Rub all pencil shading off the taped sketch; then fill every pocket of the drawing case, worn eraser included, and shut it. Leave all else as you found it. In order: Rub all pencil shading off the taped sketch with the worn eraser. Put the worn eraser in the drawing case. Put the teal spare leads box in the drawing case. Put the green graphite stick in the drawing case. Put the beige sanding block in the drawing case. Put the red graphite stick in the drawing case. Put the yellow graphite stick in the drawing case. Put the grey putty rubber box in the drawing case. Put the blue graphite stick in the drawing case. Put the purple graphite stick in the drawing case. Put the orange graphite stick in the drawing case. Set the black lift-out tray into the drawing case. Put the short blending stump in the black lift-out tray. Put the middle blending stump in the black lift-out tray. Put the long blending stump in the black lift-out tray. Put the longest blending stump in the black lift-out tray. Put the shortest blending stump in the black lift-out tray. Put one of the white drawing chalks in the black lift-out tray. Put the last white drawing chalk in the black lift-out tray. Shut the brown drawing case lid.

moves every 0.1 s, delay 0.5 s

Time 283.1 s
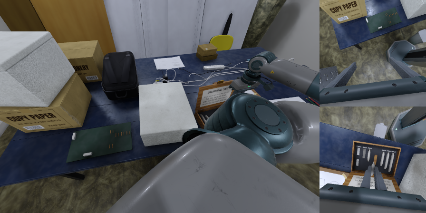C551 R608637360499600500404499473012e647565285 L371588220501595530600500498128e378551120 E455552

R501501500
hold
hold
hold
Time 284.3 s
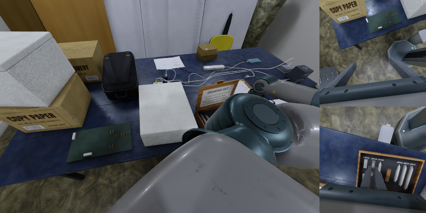C551 R622658355500600500404500473012e647564278 L371588220501595530600500498128e378551120 E455552

R500500500
hold
hold
hold
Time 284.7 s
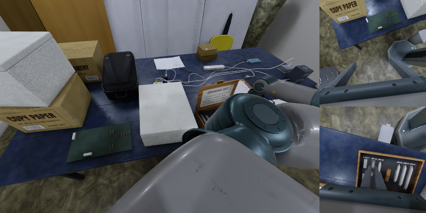C551 R622658355500600500404500473012e647564278 L371588220501595530600500498128e378551120 E455552

hold
R499508501e501494506
R499515503e501490513
R499519503e500495515
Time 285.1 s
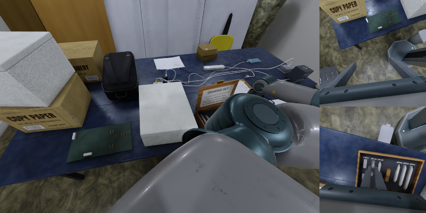C551 R622658355500600500404500473012e647564278 L371588220501595530600500498128e378551120 E455552

R500517502e500499508
R500515501e499506506
R500513500
R500508500
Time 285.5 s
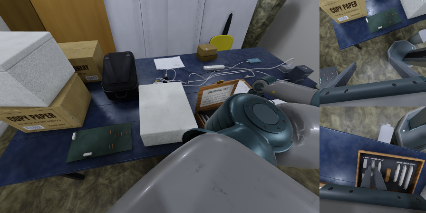C551 R622659355500600500404500473012e648564279 L371588220501595530600500498128e378551120 E455552

R501504499500501500500
hold
hold
hold
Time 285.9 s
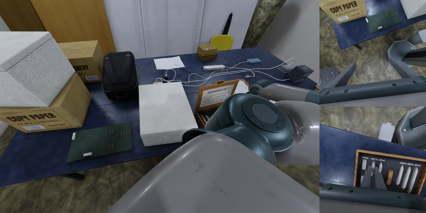C551 R622666355500600500404500473012e648563283 L371588220501595530600500498128e378551120 E455552

hold
R500499500500500500506
hold
R500498500
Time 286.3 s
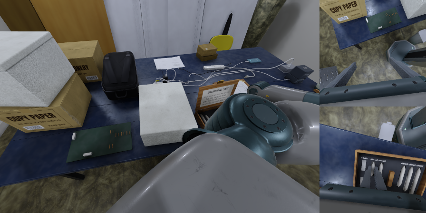C551 R622668355500600500403500474012e647564283 L371588220501595530600500498128e378551120 E455552

R500491500
R498481500
R490466503e501485500
R479454507e501483504
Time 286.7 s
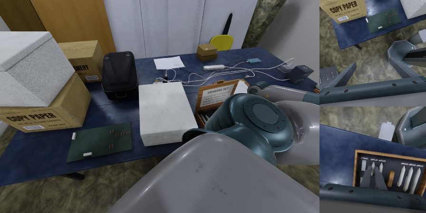C551 R622668355500600500403500474018e647564283 L371588220501595530600500498128e378551120 E455552

R463447512e500484515
R450446515500499500503e499486525
R439449515500498500500e496488538
R433453515499496500500e495492545
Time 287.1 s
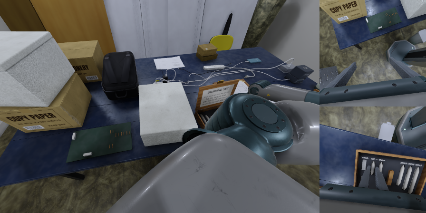C551 R622665356500600500403500474018e648562283 L371588220501595530600500498128e378551120 E455552

R429458513499492501500
R427461511499488501500
R426464507500485501500e483496562
R425467505500484500500e477499568
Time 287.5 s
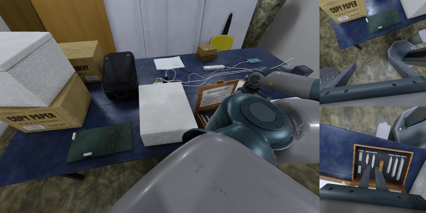C551 R611648359500600501403500474022e648557287 L371588220501595530600500498128e378551120 E455552

R423471502500483500500e471501572
R422473500500482500500e463500576
R421477497500481501500e455499577
R421479494499481501500
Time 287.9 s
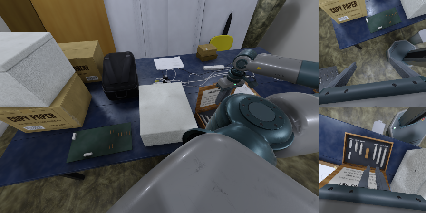C551 R586632364500600500406500466021e645554304 L371589220501595530600500498128e378551120 E455552

R420483490499481501500
R420486488500481501500
R420490485500480501500
R421493482500480500500e418494560
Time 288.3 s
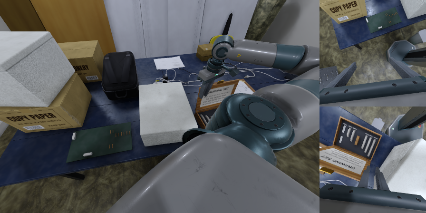C551 R559621366501600501415501447021e635553330 L371588220501595530600500498128e378551120 E455552

R421496479500480500500e412494554
R421499477500480501500e409495545
R422503475500480501500e406496536
R423507473499480501500
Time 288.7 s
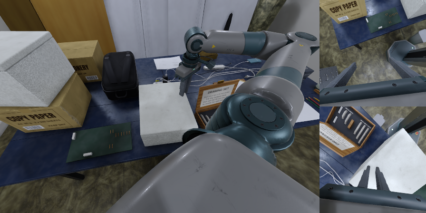C551 R530614364500600500430500429021e615552357 L371588220501595530600500498128e379551120 E455552

R425511470500481501500
R426514468500481501500
R428517466500481501500e407509504
R429520465500481501500e411510497
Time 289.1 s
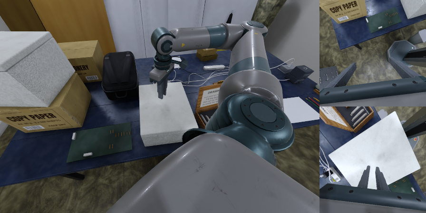C551 R502613357501600500450501414021e584550377 L371588220501595530600500498128e379551119 E455552

R431523464500482501500
R433527463500483501500
R435530462500483501500
R437533461499484501500
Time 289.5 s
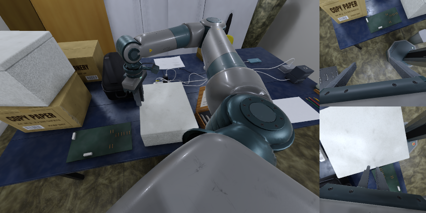C551 R475616347501600500472500404021e550550385 L371588220501595530600500498128e379551119 E455552

R438535460500484502500e432523471
R440538460500486502500e436524467
R443540460500491502500e438525462
R445543460
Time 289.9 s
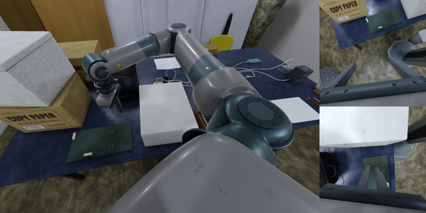C551 R449625335501600500494500400021e518555383 L372588219501595530600500498128e380552119 E455552

R450544462
R455544465
R467539473
R478531482
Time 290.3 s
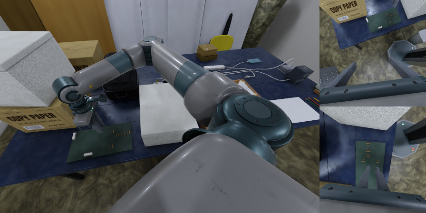C551 R427637320501600500514500401021e492563373 L372588219501595530600500498128e380551119 E455552

R489518492
hold
hold
hold
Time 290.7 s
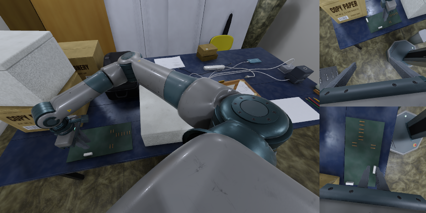C551 R408652306501600500517500402021e474573359 L372588220501595530600500498128e380551120 E455552

hold
hold
hold
hold
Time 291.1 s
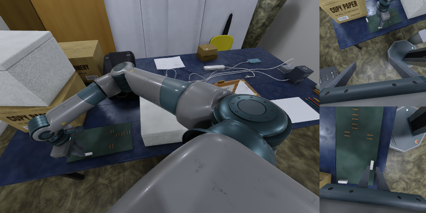C551 R402661302500600500517500402021e468578353 L372588220501595530600500498128e380551120 E455552

hold
R502499500
hold
R502499500
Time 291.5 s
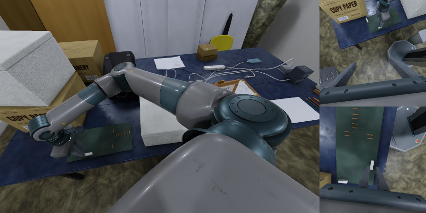C551 R402661302500600500517500401021e469578353 L372588220501595530600500498128e380551120 E455552

hold
hold
R502510502
R502519503500499500500
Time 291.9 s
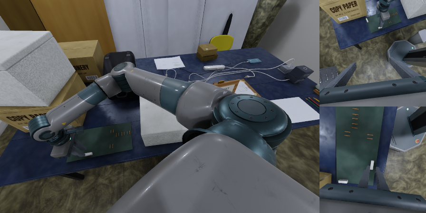C551 R402661302500600500517500401021e469578353 L372588220501595530600500498128e380551120 E455552

R502524503
R502521502
R501518501
R501515500
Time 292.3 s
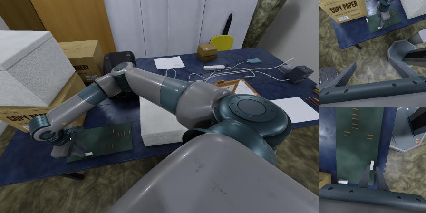C551 R402661302500600500517500401021e469578353 L372588220501595530600500498128e380551120 E455552

R501510500
R501505500
hold
hold
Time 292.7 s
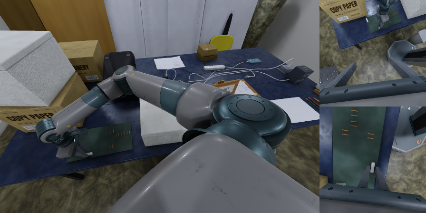C551 R402668303500600500518500402021e469583352 L372588220501595530600500498128e380551120 E455552

R501499500500500500488
hold
hold
hold
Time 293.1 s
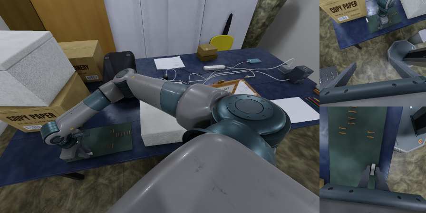C551 R402672303500600500518500402021e470585351 L372588220501595530600500498128e380551120 E455552

hold
R501499500500500500507
hold
hold
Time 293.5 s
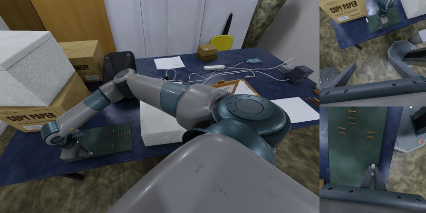C551 R402673303500600500518500402012e470585351 L372588220501595530600500498128e380551120 E455552

hold
hold
R501490500
R502480500501501500500
